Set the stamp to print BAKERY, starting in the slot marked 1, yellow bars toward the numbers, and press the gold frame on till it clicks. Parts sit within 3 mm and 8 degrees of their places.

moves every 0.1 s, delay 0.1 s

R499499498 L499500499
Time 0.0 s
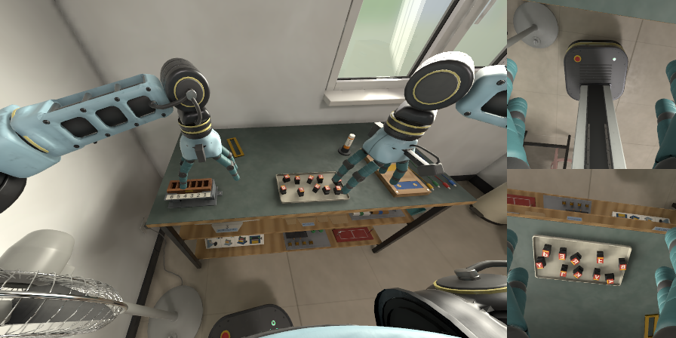C545 R567572317500600500402500479112t519434631i519566631m481566631r481434631e619523261 L471575323500600500598500521112t519566631i519434631m481434631r481566631e408532281 E488546

B501497499
B504491498
B508481496
R503501501 B513472494
B516463491
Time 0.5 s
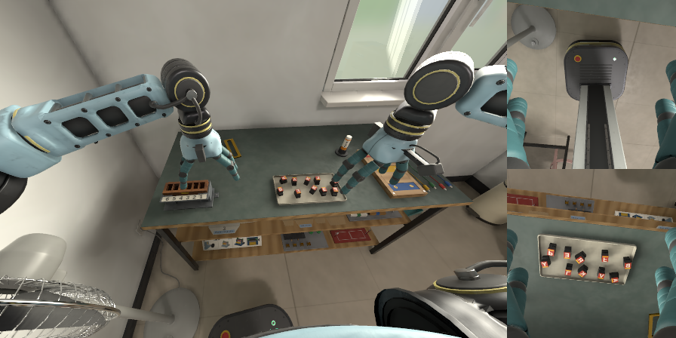C545 R568571317500600500402500479112t519434631i519566631m481566631r481434631e621523262 L472575323500600500598500521112t519566631i519434631m481434631r481566631e410532282 E488546

B519456489
B521450489
B524446488
L500499498 B525442487
B525441486
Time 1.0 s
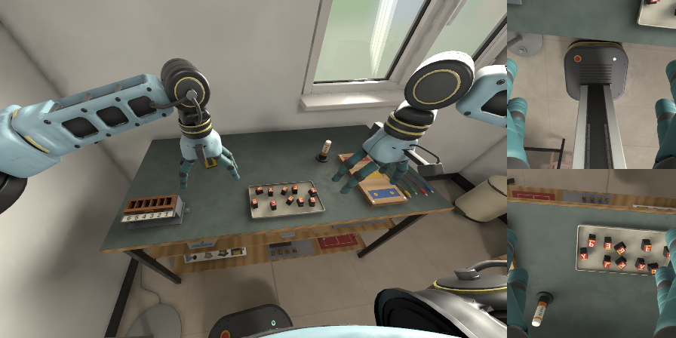C545 R567572317500600500402500479112t519434631i519566631m481566631r481434631e620523261 L471575323500600500598500521112t519566631i519434631m481434631r481566631e409532281 E488546

B525441486
B524443487
B523446488
B521450488
B519456490
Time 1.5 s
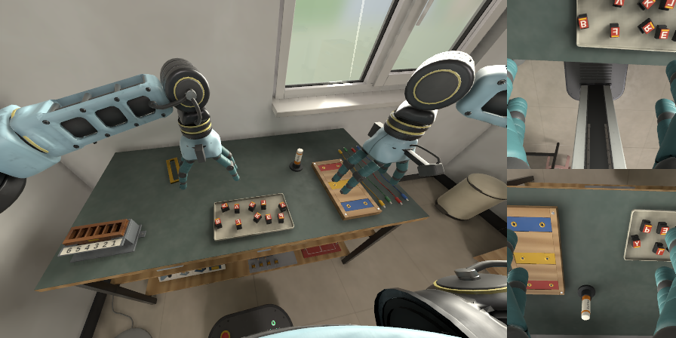C545 R567572316500600500402500479112t519434631i519566631m481566631r481434631e616523259 L471575323500600500598500521112t519566631i519434631m481434631r481566631e405532278 E488546

B516464492
B512473494
B508481495
B504491497
hold
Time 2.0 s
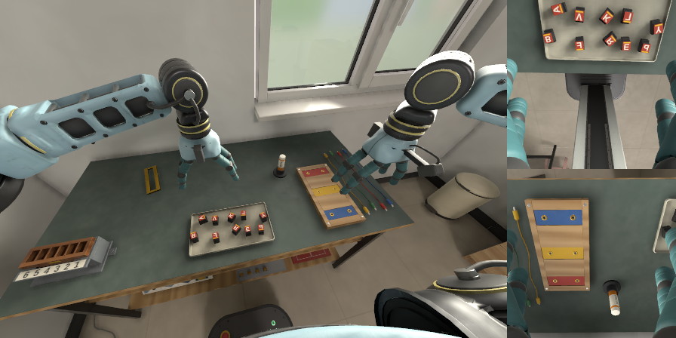C546 R567572316500600500402500479112t519434631i519566631m481566631r481434631e618523260 L471575322500600500598500521112t519566631i519434631m481434631r481566631e407532280 E488546

hold
hold
hold
hold
hold
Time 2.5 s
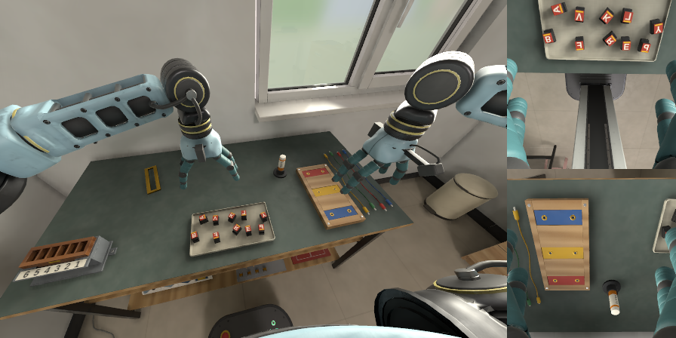C545 R567572317500600500402500479112t519434631i519566631m481566631r481434631e619523261 L471575323500600500598500521112t519566631i519434631m481434631r481566631e409532281 E488546

hold
hold
E503500
E521501
E551503
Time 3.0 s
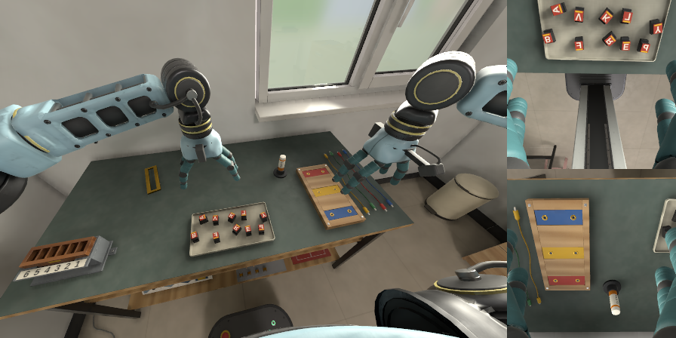C546 R571572314500600500401500484112t519434631i519566631m481566631r481434631e620523255 L476575324500600500599500517112t519566631i519434631m481434631r481566631e411532285 E491546

E581505
E597506
E591506
E565504
hold
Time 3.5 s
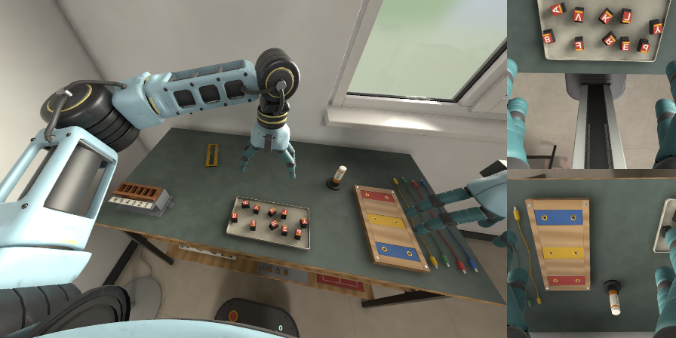C547 R599571278500600500403500525112t519434631i519566631m481566631r481434631e620522205 L516575326500600500597500475112t519566631i519434631m481434631r481566631e441532317 E514548

hold
hold
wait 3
Lt500503499i500497499m500503500r500497500
Lt500514493i500486493m500507500r500493500
Lt500523486i500477486m500520504r500480504
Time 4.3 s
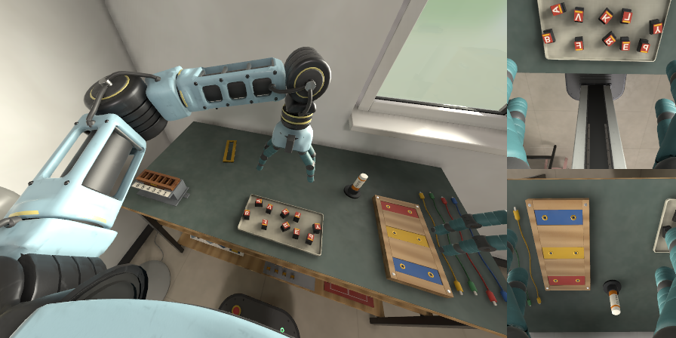C547 R601571273500600500405500530112t519434631i519566631m481566631r481434631e619522199 L520575325500600500596500471112t519571629i519430630m481437631r481563631e445532320 E517548

Lt500521486i500478486m500528505r500472505
Lm500527503r500473503
Lm500520500r500480500
Lm500513498r500487498
Li500499499m500510497r500490497
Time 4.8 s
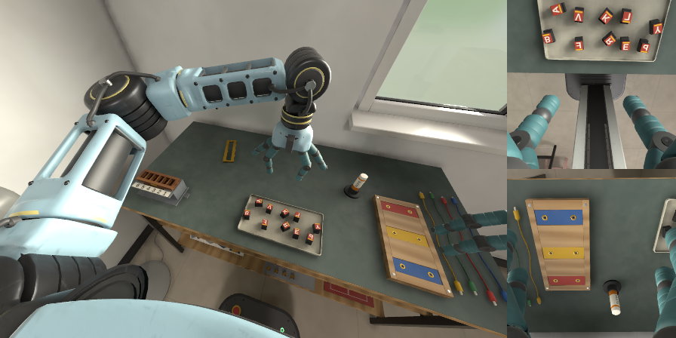C547 R601571273500600500405500530112t519434631i519566631m481566631r481434631e619522199 L520575325500600500596500471112t519591615i519408616m481469635r481531635e445532320 E517548

Lm500509496r500491496
Lm500506497r500494497
hold
hold
hold
hold
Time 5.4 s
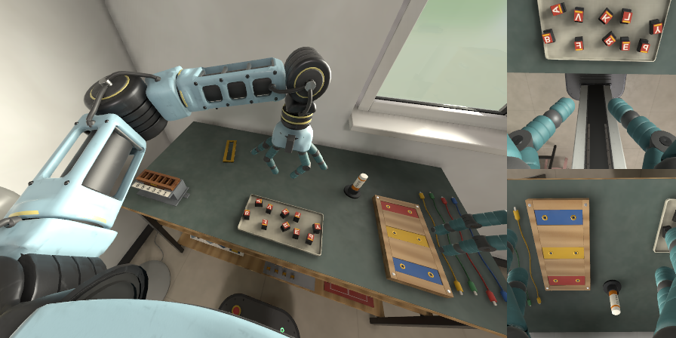C547 R601571273500600500405500530112t519434631i519566631m481566631r481434631e619522199 L520575325500600500596500471112t519592615i519408615m481478631r481523631e445532320 E517548

L498499498
hold
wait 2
L498500500
L497503501500503499500
L495512504499509498500
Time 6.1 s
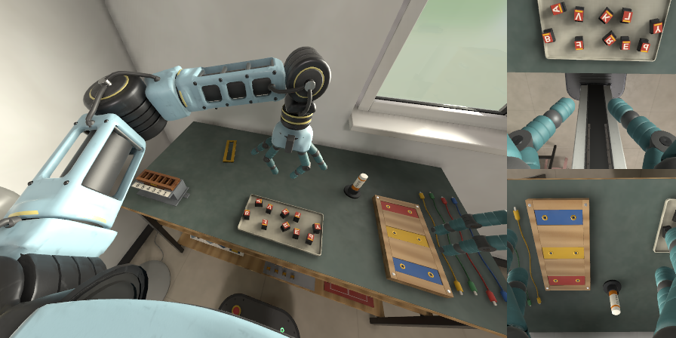C547 R601571273500600500405500530112t519434631i519566631m481566631r481434631e619522199 L520576326500600500595500468112t519592615i519408615m481478631r481523631e444532320 E517548

L492524507499517496500
L487538511499526494500e481531504
L483550512500535492500e471539502
Re500500501 L478559511502542491500e466545498
L473565507504547490500e461546493
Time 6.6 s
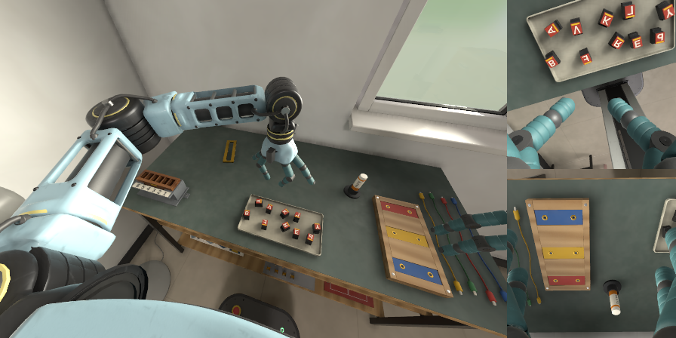C547 R601571273500600500405500530112t519434631i519566631m481566631r481434631e619522199 L514596330510599497568491427112t519592615i519408615m481478631r481523631e435545321 E517548

L470566502505549491500e459545488
L468564497507548492500e458542483
L468557493508545493500e462534481
L471548491508539494500e467526481
L476536490507531496500e474519483
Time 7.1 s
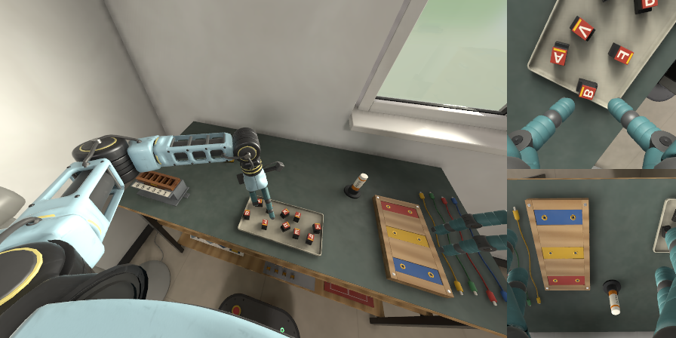C547 R601571273500600500405500530112t519434631i519566631m481566631r481434631e619523199 L502620329519598497509495401112t519592615i519408615m481477631r481523631e417562314 E517548

L483524492505522497500
L491512495503512499500
hold
L499501499
hold
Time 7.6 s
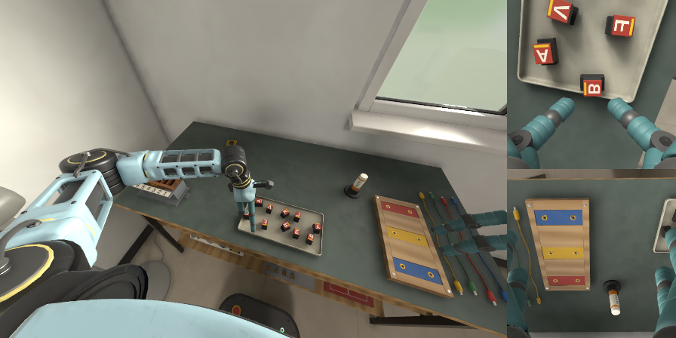C547 R601571273500600500405500530112t519434631i519566631m481566631r481434631e619523199 L498627327520598498489500401112t519592615i519408615m481477631r481523631e412566310 E517548

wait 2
L499502499
L499505499
L499513499500499500500
L500521499
L500526498500499499500
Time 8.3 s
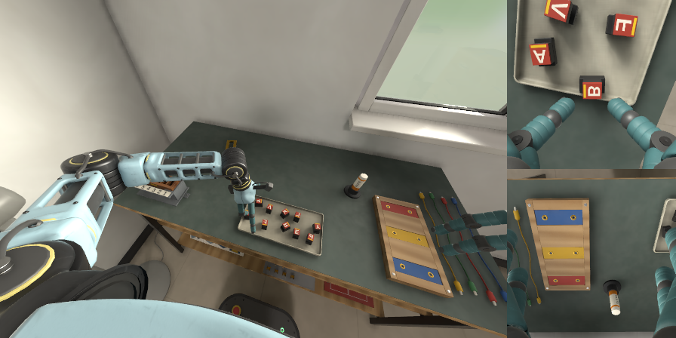C547 R601571273500600500405500530112t519434631i519566631m481566631r481434631e619523199 L498631327520598498490500400112t519592615i519408615m481477631r481523631e413567310 E517548

L499526498500499499500
L499520499
L499512499
L499506499
L499502499
